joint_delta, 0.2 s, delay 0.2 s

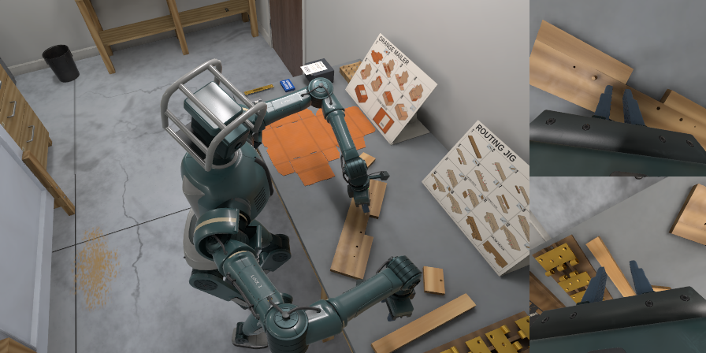R joints 121 59 -124 95 -75 82 22, 469 -350 150, 0 -1 -100, -15 99 -1, 41. L joints 99 23 -113 101 -101 65 -106, 487 61 47, 26 -4 -96, -11 -99 1, 20. Torso joints 357. Base. Camera 228 -740 1176, -7 65 -76, 100 1 -8

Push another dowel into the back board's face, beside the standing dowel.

R496494500491503500496500 L479491489482487487500501 T499 B500500500
